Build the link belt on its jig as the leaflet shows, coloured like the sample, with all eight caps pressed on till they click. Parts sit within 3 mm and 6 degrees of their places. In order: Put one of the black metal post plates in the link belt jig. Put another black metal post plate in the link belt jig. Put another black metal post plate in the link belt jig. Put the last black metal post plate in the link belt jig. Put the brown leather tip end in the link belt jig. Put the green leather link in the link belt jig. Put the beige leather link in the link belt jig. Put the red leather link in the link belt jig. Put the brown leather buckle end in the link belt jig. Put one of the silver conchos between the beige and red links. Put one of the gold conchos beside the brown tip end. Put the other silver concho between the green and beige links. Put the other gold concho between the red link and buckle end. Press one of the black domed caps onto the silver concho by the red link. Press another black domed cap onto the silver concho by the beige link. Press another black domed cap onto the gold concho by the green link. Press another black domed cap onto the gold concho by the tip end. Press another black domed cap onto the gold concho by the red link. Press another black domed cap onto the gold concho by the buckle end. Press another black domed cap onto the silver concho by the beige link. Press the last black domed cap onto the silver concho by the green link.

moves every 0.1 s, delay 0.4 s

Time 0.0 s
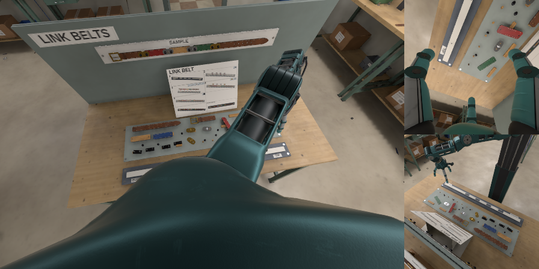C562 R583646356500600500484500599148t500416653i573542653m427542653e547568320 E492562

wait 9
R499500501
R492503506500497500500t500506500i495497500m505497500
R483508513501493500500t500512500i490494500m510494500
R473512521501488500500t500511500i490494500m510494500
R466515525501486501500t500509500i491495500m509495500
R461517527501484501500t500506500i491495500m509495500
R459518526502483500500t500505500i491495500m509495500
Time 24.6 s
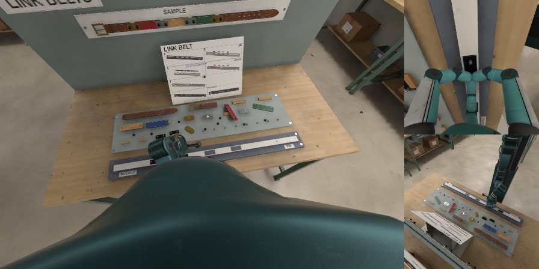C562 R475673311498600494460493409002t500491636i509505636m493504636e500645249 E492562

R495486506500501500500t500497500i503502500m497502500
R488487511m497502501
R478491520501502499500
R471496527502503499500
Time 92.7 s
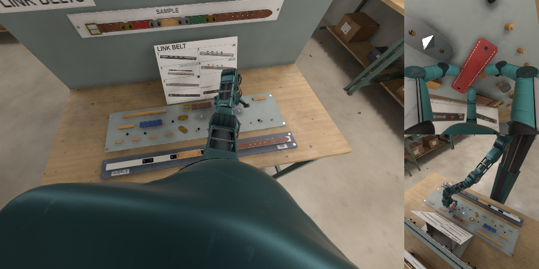C562 R530675381473596489412471462049t500468638i529517638m471517638e519609316 E519562

hold
Rt500503498i496498498m504498498
Rt500503497
hold
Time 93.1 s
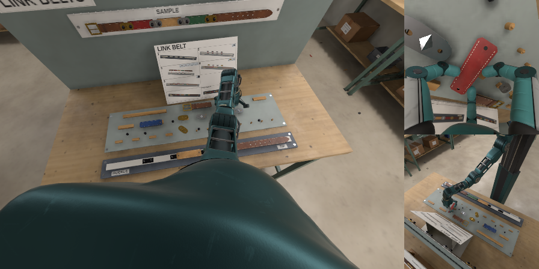C562 R530675381473596489412471462044t500468637i526515636m474515637e519609317 E519562

hold
hold
hold
R499502499
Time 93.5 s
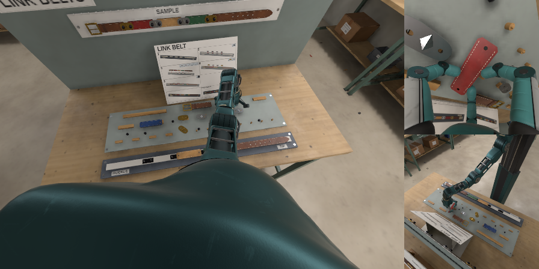C562 R530675381473596489412471462041t500468637i524514635m476514635e519609316 E519562

R499500499
R499496499
R499492499
R499487499
R496483496501498500500
R491480493502496501500
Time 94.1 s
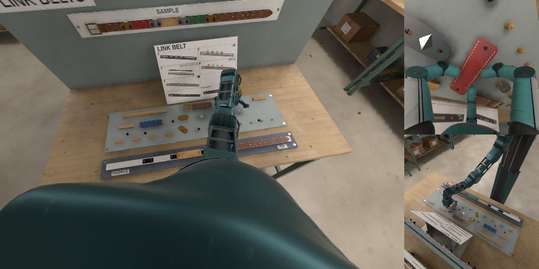C562 R530675381473596489412471462041t500468637i524514635m476514635e519609316 E519562

R481484485503491501500
R471491477504487501500
R465497471506484500500
R464499469508484499500
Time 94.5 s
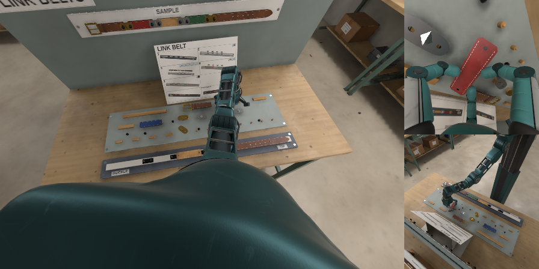C562 R529670380473595489413470461041t500468637i524514635m476514635e519611315 E519562

R464500469508484499500
R464501469508484499500
R465501471508484498500
R465501471509484497500
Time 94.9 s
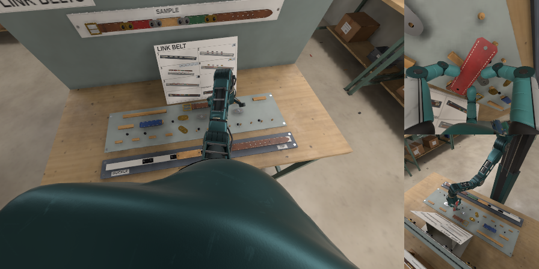C562 R519666372474596491420473446041t500468637i524514635m476514635e513623304 E519562

R466500472509484496500
R466500472509484496500
R466500472508485496500
R466500472508485495500
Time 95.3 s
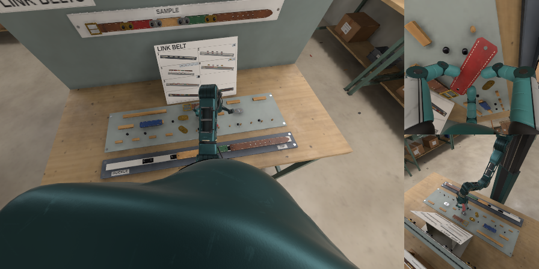C562 R505666359478598497434483426041t500468637i524514635m476514635e507635288 E519562

R466501472508485495500
R466501471508484495500
R466500471507484494500
R466500471507484494500
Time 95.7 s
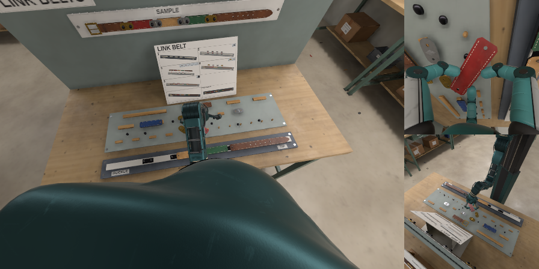C562 R491666348484598506452498412041t500468637i524514635m476514635e502641272 E519562

R465501471506484494500
R464501471506484494500
R464501471505483495500
R464502470504483495500
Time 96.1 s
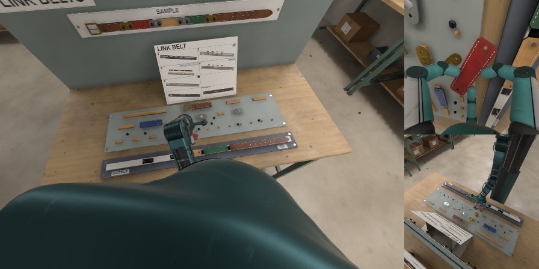C562 R477666336490598515473512404041t500468637i524514635m476514635e502644259 E519562

R469506474502485496500
R475510479501488497500
R484510486500492498500
R490507492500496499500
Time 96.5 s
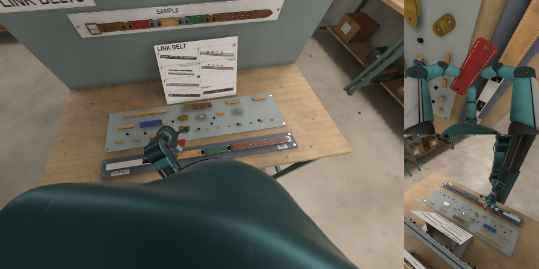C562 R463666324495597522497522402041t500468637i524514635m476514635e504645251 E519562

R496504497500498500500
hold
R500500500
hold
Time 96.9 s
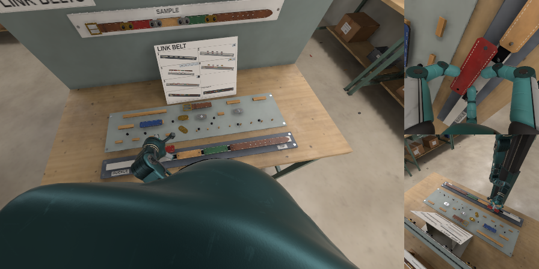C562 R453669315496597524516524404041t500468637i524514635m476514635e506645249 E519562

hold
hold
hold
R501500494
R502500488
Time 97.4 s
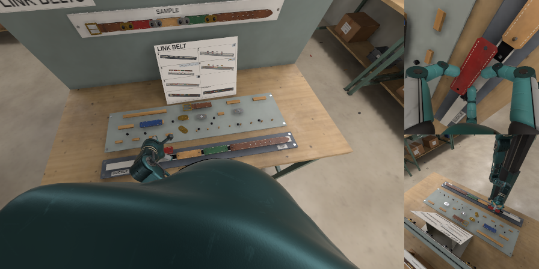C562 R451670314496597524517524405041t500468637i524514635m476514635e506645248 E519562

R502501485
R502502486
R502502489499500499500
R502502493
R500502497
R500503499
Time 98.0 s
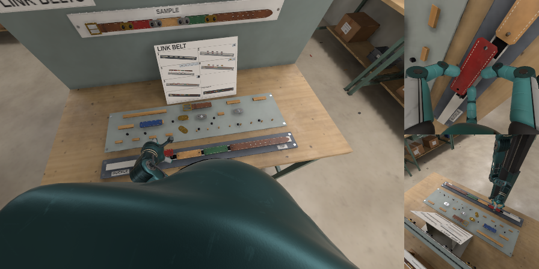C562 R452670310496597524517524405041t500468637i524514635m476514635e508645247 E519562

R500503500
R500504500
R500504500
R500504500
